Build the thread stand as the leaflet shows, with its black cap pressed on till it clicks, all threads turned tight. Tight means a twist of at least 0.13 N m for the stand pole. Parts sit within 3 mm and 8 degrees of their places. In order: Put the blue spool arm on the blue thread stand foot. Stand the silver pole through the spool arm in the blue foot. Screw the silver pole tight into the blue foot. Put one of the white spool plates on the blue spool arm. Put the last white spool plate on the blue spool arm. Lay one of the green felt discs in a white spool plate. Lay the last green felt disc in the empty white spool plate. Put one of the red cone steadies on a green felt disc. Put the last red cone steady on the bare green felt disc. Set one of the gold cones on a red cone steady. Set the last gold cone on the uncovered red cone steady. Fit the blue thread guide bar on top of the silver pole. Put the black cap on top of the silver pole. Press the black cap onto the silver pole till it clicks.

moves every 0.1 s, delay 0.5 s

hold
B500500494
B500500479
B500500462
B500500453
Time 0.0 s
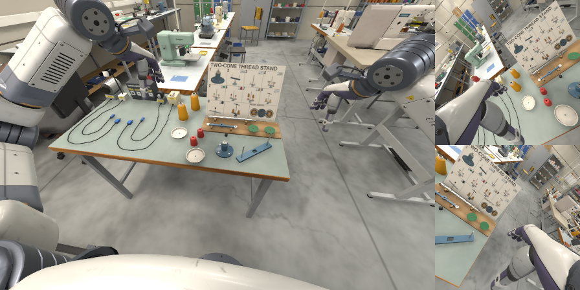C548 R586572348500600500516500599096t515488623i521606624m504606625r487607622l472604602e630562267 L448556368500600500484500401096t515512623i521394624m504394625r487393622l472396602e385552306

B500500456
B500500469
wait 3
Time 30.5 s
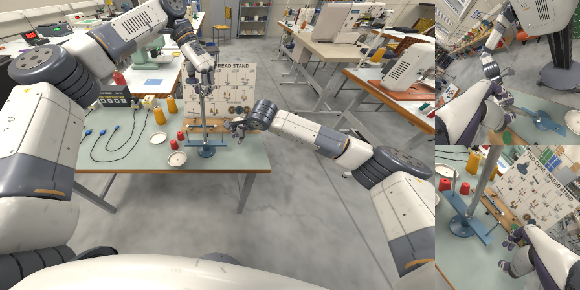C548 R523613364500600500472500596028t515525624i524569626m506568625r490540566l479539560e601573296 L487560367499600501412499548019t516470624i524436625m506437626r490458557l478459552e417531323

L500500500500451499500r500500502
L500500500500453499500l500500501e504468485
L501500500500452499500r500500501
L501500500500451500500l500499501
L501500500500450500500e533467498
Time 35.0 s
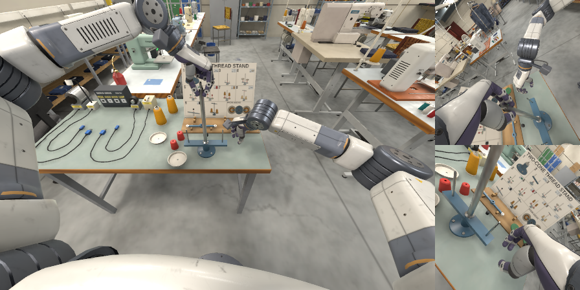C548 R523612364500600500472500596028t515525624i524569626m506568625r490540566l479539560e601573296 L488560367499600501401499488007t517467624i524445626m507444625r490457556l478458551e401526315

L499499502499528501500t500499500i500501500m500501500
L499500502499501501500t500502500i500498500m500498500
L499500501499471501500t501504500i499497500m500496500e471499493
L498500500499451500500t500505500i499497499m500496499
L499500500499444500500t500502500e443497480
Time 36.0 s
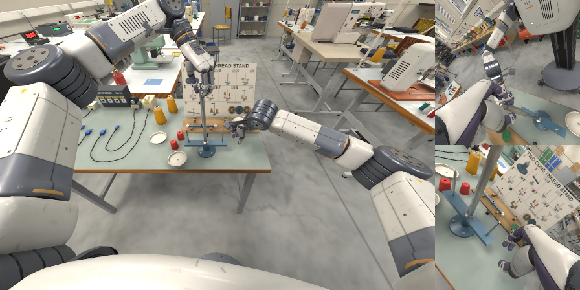C548 R523612364500600500472500596028t515525624i524569626m506568625r490540566l479539560e601573296 L487560367499600501410499544018t516471623i524439626m507438625r490457556l478458551e415531323

L500500500500451499500e496467481
L501500500500453499500
L501499500500452499500t500501500i500497500m500497500r500501501l500501501
L501500500500451500500i500496500m500498500r500502503l500502504e525466494
L500500501500449500500
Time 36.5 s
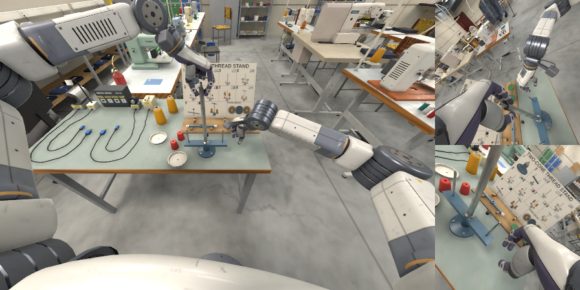C548 R523613364500600500472500596028t515525624i524569626m506568625r490540566l479539560e601573296 L487560367499600500414499450015t516468623i524439626m507437625r490457556l478458551e399520310

L501500501500446500500r500501502l501501503e545468501
L501500501500444500500t500501501r500500502
L501499500500443500500r500500502l501500502e557479506
L500500500499443500500r500500502
L500500500499443500500r500500502l500500501
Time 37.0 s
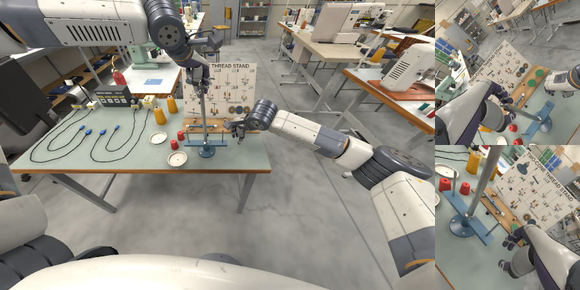C548 R523612364500600500472500596028t515525624i524569626m506568625r490540566l479539560e601573296 L487560367500600500483500401019t516469623i524435626m507435625r490459559l478460554e408503306

L501501500499443500500t499500500i500506500m500505500r500500505l500500503
L501501500499443500500
L501502499498443500500t500499500i500506500m500505500
L501502499498444500500i500506500m500505500r500500501e538521514
L500501499499454500500i500506500m500505500e532514507
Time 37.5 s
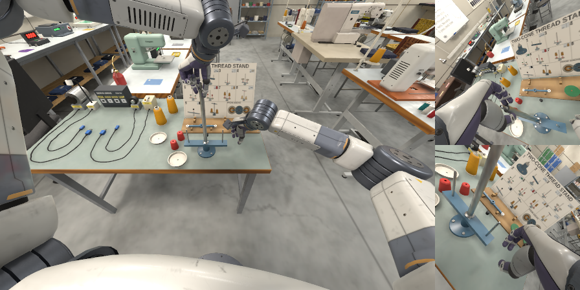C548 R523613364500600500472500596028t515525624i524569626m506568625r490540566l479539560e601573296 L487559368501600501575500434021t515471624i524435626m507435625r490459562l479461557e435495309

L501500500500476500500i500506500m500501500
L501500499500493500500t500497499i499502499m499502499
Lt501492498i499503498m499505497r500500499l500500499
Lt501487496i498505497m499508496r500500497l500500497
L501500500500511500500t501485495i498507497m500508496l501500497
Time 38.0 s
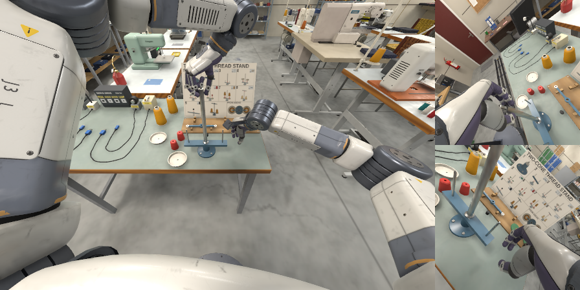C548 R523613363500600500472500596028t515525624i524569626m506568625r490540566l479539560e601573296 L487560367500600500597500525012t515470625i524444626m507442626r490460566l479461559e455503315

L501499500500532500500t501489497i499506498m500507497r500500497
L500499500500549500500t500491498i499505498m500506498r500500497l501499498e474477486
L500500499500556500500t500490497i499506498m499507497r500500497l500500498e462482488
L500500499500556500500t500488496r500500497l500500498
L500499500500556500500t499487496m499507497r500500497l500500498
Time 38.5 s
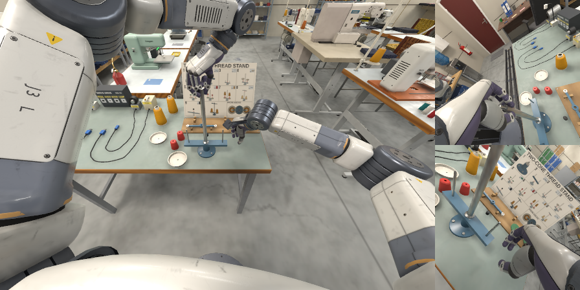C548 R523612363500600500472500596028t515525624i524569626m506568625r490540566l479539560e601573296 L487560367500600500596500526007t516467623i523446625m506443625r490460564l479461557e456503315

L499499500500555500500i498507497l500499498
L499499499500556500500r500499498l500499498
L498499500500555499500e443514493
L498500500500556499500
L498499500500555499500t498487496r499499499l500499499e449526494
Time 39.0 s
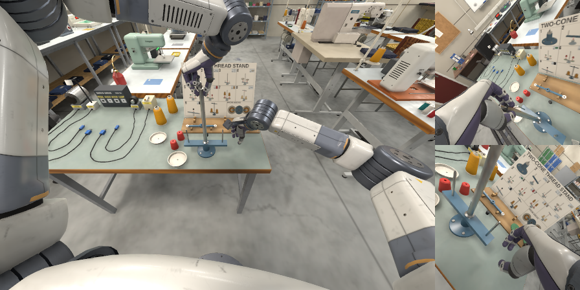C548 R523612363500600500472500596028t515525624i524569626m506568625r490540566l479539560e601573296 L487560367500600500577500437007t516467624i524447625m506443625r490460559l479460554e436496310

L497499500500552499500
L497500501500551499500
L497499501500549499500r500499499
L497499501500548499500
L497500502500548500500
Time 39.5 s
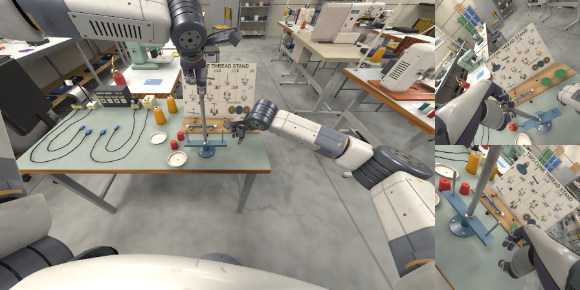C548 R523613364500600500472500596028t515525624i524569626m506568625r490540566l479539560e601573296 L488560367500600500487500401007t516467624i524446625m506443625r490459557l478459552e409504307

L497499502499548500500
L498499503499550499500t497488496m500508496
L498500503499553499500e527519523
L498499503499555499500
L499499503499556500500
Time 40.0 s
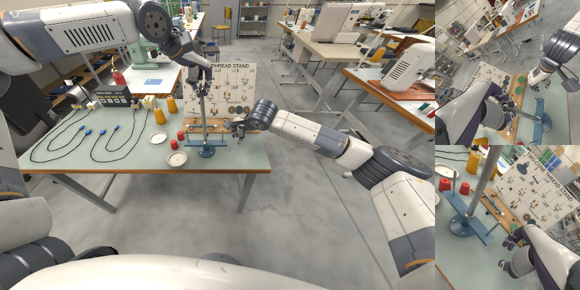C548 R523612364500600500472500596028t515525624i524569626m506568625r490540566l479539560e601573296 L488560367499600501414500449007t517466624i524446625m506443626r490458556l478458551e398521311

L499500503499556500500t496489496e555505523
L499500502499556500500m500507496
L499499502499543500500t498495498i499504498m500504498
L500499502499524501500t501501500i500499500m500501500
L500500502499495501500t501503500i500498500m500498500e498497498
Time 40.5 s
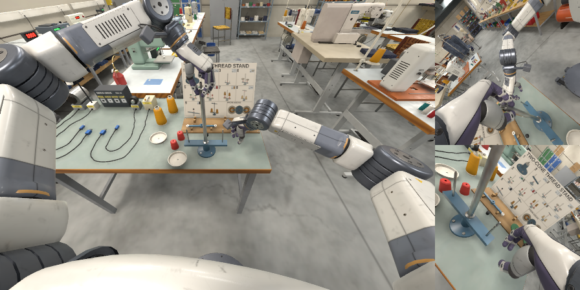C548 R523612364500600500472500596028t515525624i524569626m506568625r490540566l479539560e601573296 L487560367500600501409499540007t517466624i524445625m506443626r490458556l478458551e414531323

L499500501499466501500t500505501i500497500m500496500
L498500500499449500500t499506500i500493499m500493499r500501502l500501502
L498500500499443500500t499502500i499493499r500501504l501502503e443496479
L500500500499442499500t499500500m500497500r500503505l501503504
L501500499500443499500i499499500r500501506l501501505
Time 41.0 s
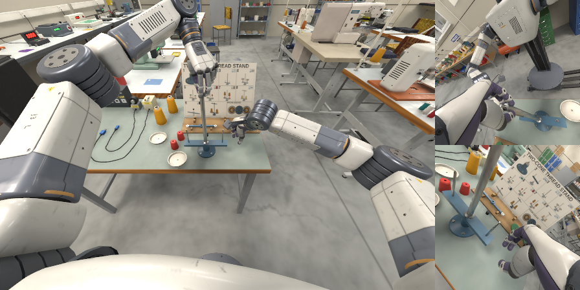C548 R523613364500600500472500596028t515525624i524569626m506568625r490540566l479539560e601573296 L487560367500600501444499583010t517467624i525442626m506441626r490458556l478458551e430531327

L500500499500445499500e465483474
L500500500499447499500m500501500r500499503l500500503e477472475
L500500500500449499500r500500502
L500500500500452499500r500500502l500500502e498467482
L500500500500453499500
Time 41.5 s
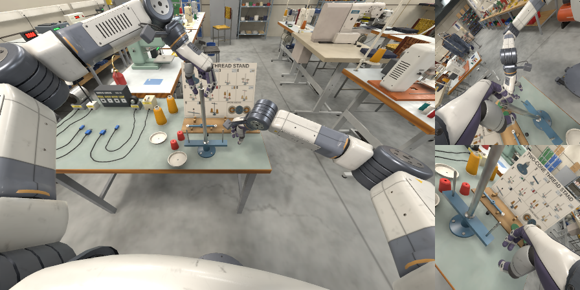C548 R523612364500600500472500596028t515525624i524569626m506568625r490540566l479539560e601573296 L487560367499600501400499500021t515471624i524434625m506435625r490460562l479461556e405528317

L500500500500452500500
L501500500500451500500e527467495
L501499501500449500500
L501499500500446500500e546469502
L501500500500444500500
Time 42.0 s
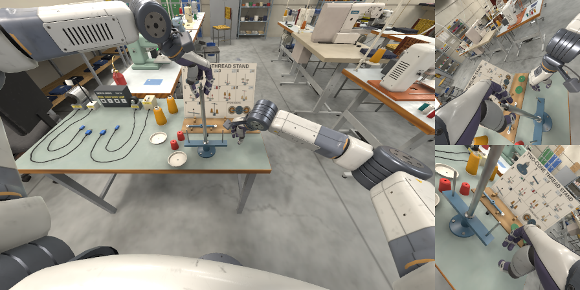C548 R523613364500600500472500596028t515525624i524569626m506568625r490540566l479539560e601573296 L487560367500600500438500422020t515471624i524435625m506436625r490460566l479461560e400513307

L500500500500443500500e557481506
L500501500499443500500
L501500500499443500500m500501500
L501501500499443500500t500501500i500504500m500505500
L501501500499443500500
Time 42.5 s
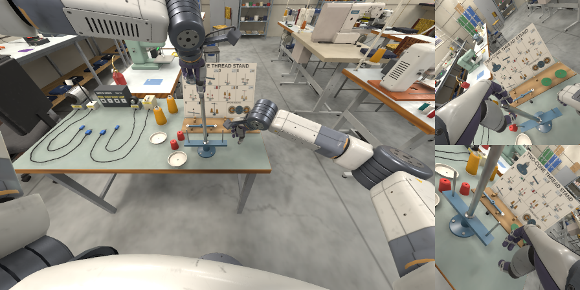C548 R523613364500600500472500596028t515525624i524569626m506568625r490540566l479539560e601573296 L487560367500600501527500404020t515471624i524435625m506436625r490459566l479461560e419497307

L501501500499443500500i500504500m500505500
L501502499499444500500i500504500m500505500e537521513
L500501499499458500500i500504500m500505500e529513507
L501500500499481500500i500504500m500500499
Li500504500m500500499
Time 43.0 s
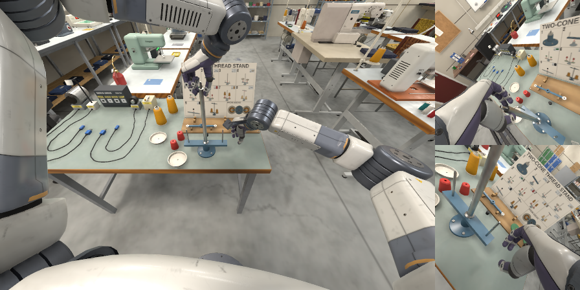C548 R523612364500600500472500596028t515525624i524569626m506568625r490540566l479539560e601573296 L487559367501600501596500473018t515472624i524438625m506439625r490459566l479461560e445498312

L500500500500500500500i500504500
L500500500i500505500
Lt500496499i500501499m500502499
Lt501491498i499502498m500504498r500500498l500500498
Lt501486496i498505497m500507497r500500497l501500497
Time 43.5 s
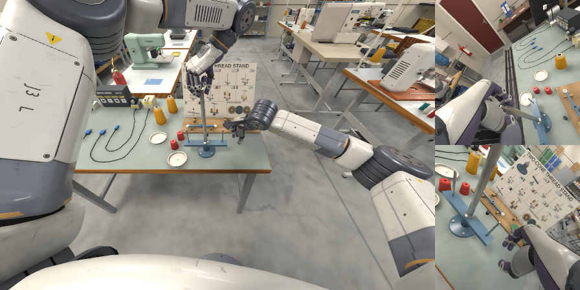C548 R523612364500600500472500596028t515525624i524569626m506568625r490540566l479539560e601573296 L487560367500600500595500531014t515472624i524444625m506441626r490459566l479461560e457504315

L501500500500505500500t501492498i499504499m500505498r500500497
L500500500500525500500i499504499r500500497l501499497
L500500500500545500500r500500497e477478487
L500500500500554500500t499493498m499505498r500500497l500500498
L500500500500555500500t499491498i499505498r500500497l500500498e455490492
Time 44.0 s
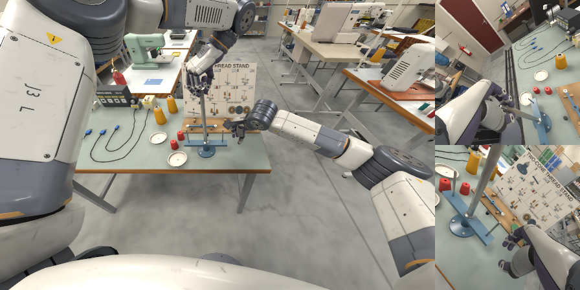C548 R523612364500600500472500596028t515525624i524569626m506568625r490540566l479539560e601573296 L487560367500600500595500531008t515468623i523446625m506442625r490459564l479461558e457504315

L500500500500555500500t499490497i499506497m500505497l500500498
L499499500500555499500t499489496m500506497r500499497l500499498
L499499499500555499500l500499498e446503490
L499499499500555500500t498489497
L498499500500555500500r499499499l500499499e446518493
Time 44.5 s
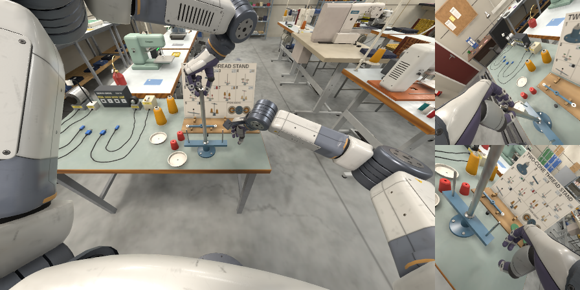C548 R523613364500600500472500596028t515525624i524569626m506568625r490540566l479539560e601573296 L487560367500600500591500459007t517467623i523446625m506443625r490460560l479460554e443497311

L498499500500555499500
L498500500500553499500e455529496
L497500501500551499500t497490496r500499499
L498499501500550499500
L497499502500549499500
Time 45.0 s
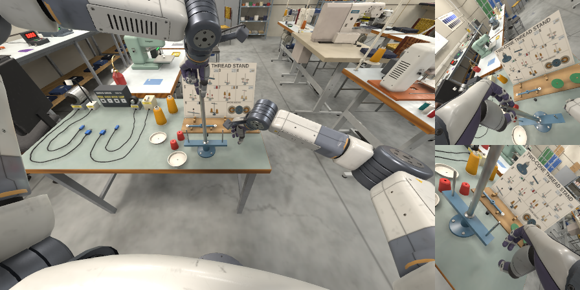C548 R523612364500600500472500596028t515525624i524569626m506568625r490540566l479539560e601573296 L488560367499600500523500403007t517466623i524446624m506443625r490459557l478459552e421498308

L497499502500548499500
L497499502500548500500
L498499503499549500500
L498499503499552500500t496490497e524521523
L498499503499555499500
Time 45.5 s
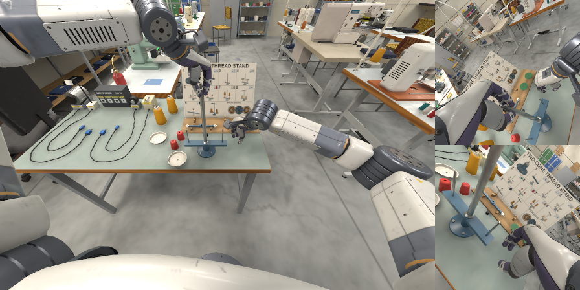C548 R523612364500600500472500596028t515525624i524569626m506568625r490540566l479539560e601573296 L488560367499600500428500431007t517466623i524446624m506443625r490457556l478458551e399517309

L498499503498556499500e545510525
L499500503498556500500
L500500502499556501500t495492497i498508497
L500499502499548500500t497495498i499505498m500505498
L500499502499530500500t500499500i500501500m500501500e536497507
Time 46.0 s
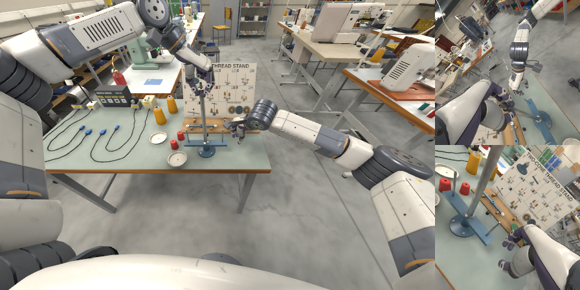C548 R523612364500600500472500596028t515525624i524569626m506568625r490540566l479539560e601573296 L488560367499600501400499506007t517466623i524445625m506443625r490457556l478458551e403528317

L500500501499504501500t501502500i500498500m500498500
L499500501499474501500t501504500i499497500m500496500
L499500501499453500500e451500487
L498500500499445500500
L499500499499443499500t500499500i500501499e445493476
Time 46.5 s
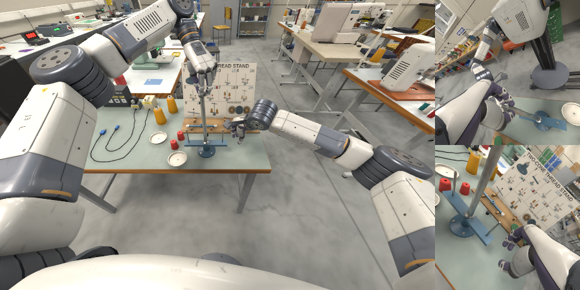C548 R523612364500600500472500596028t515525624i524569626m506568625r490540566l479539560e601573296 L487560367501600501447500585008t516466623i525443625m506442625r490457556l478458551e431531327

L500500500500443499500t500498500
L500500500500444499500
L500500500500447499500e474477475
L500500500500450499500e486468477
L500500500500451499500
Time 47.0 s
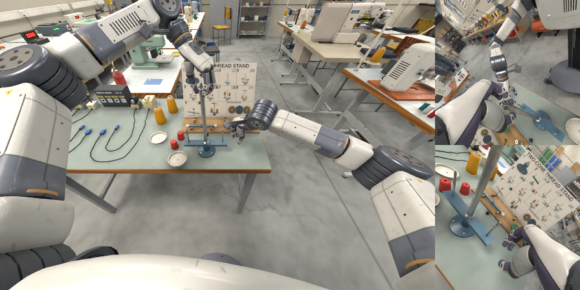C548 R523612364500600500472500596028t515525624i524569626m506568625r490540566l479539560e601573296 L487560367499600501407499536016t517469623i525439626m506438625r490457556l478458551e416531323

L501500500500452499500
L501500500500452499500e515466490
L501500500500452500500
L500499500500450500500e534466497
L501500501500446500500
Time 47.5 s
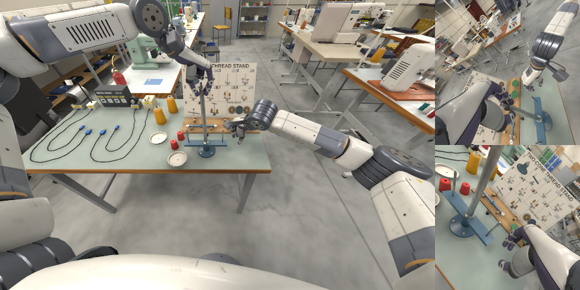C548 R523613364500600500472500596028t515525624i524569626m506568625r490540566l479539560e601573296 L487560367499600500422500437014t517468623i525440625m506438625r490457556l478458551e399517309

L501500501500444500500e552472504
L501500501499444500500
L500500501499443500500e559486508
L500500501499442501500
L501500500499442501500t499502501i499503501m500505500r500502510l501503508
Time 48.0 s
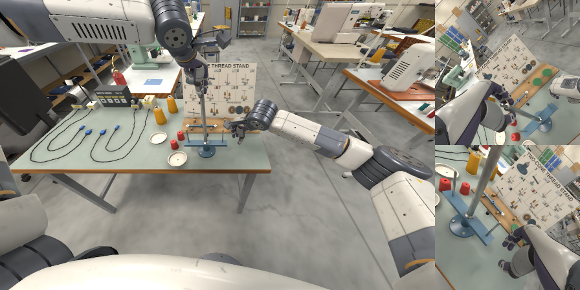C548 R523612364500600500472500596028t515525624i524569626m506568625r490540566l479539560e601573296 L487560367500600500501500400014t516468623i525440625m506438625r490457556l478458551e412501306

L501501500499443500500
L501501500499443500500i499504501m500505500
L501501499499444500500i500506500m500505500l500500502
L501501499499452500500i500507500m500501500e531518509
L501501499499473500500t500495499i499502498m500503498
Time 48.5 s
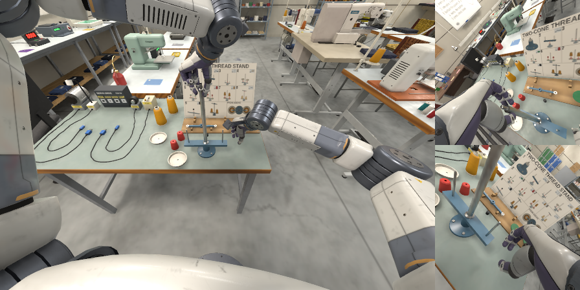C548 R523613364500600500472500596028t515525624i524569626m506568625r490540566l479539560e601573296 L487559368500600501580500440016t516470624i525440625m506438625r490458556l478458552e435494309

Lt501489498i498503498m500505497r500500498l500499498
Lt501485496i498505497m500508496r500500497l501500497
Lt501486496i499506497r500500497l501499497
L501500500500509500500t501486496i499508497m499510496r500500497l501499498
L501500500500529500500r500500497l501500498e487485491
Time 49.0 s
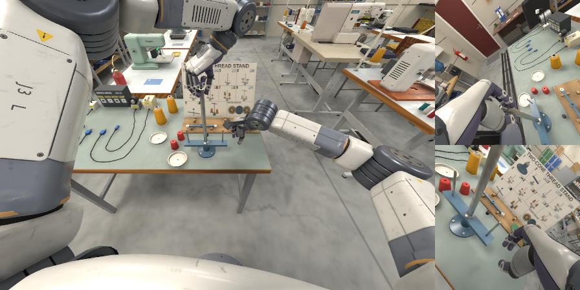C548 R523613363500600500472500596028t515525624i524569626m506568625r490540566l479539560e601573296 L487559367500600500595500530011t515471624i524448626m506442626r490459566l479461559e456503315

L500500499500547500500l500500498
L500500499500555500500t500487496i498506498r500500497l500500498
L500500500500556500500e453491492
L500500500500555500500t497487495r500499497l500499498
L499500499500556499500
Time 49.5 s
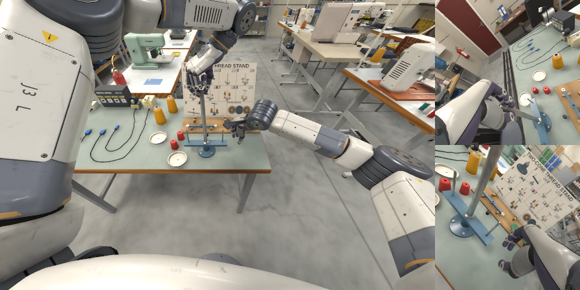C548 R523612364500600500472500596028t515525624i524569626m506568625r490540566l479539560e601573296 L487560367500600500599500514006t516466624i524448625m506443626r490459561l479460556e454501314

L499500499500556499500e445505491
L499500499500557500500r500499498l500499499
L498500499500556500500e445519492
L498500500500555499500
L497500500500554499500t496487496i498507497r499499499l500500499
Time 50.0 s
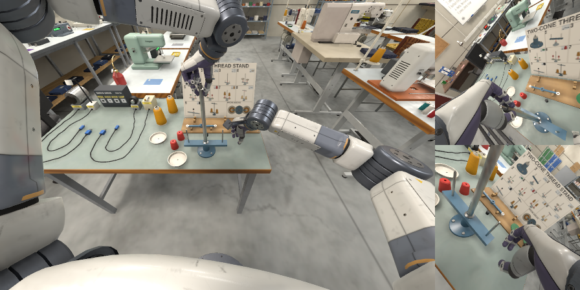C548 R523612364500600500472500596028t515525624i524569626m506568625r490540566l479539560e601573296 L487560367500600500565500424006t518467624i524448625m505444626r490459558l479459552e431497310

L497500500500552499500e464532499
L497500501500550500500
L497499501500549500500
L497500502500548499500t495487496
L496500502500548499500
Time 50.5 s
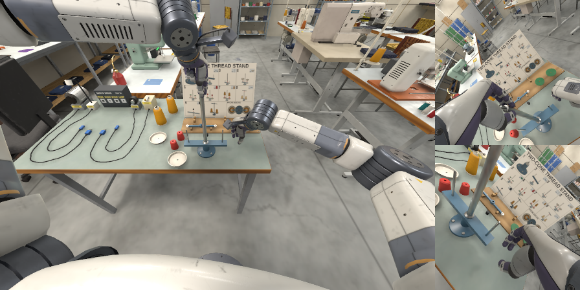C548 R523612364500600500472500596028t515525624i524569626m506568625r490540566l479539560e601573296 L488560367500600499471499404006t518466624i524448625m505444626r490458556l478458551e405507307

L496500502500550499500
L497500503499553500500
L498500503499555500500e538514526
L498500503499556500500
L498500503499557499500t494488495
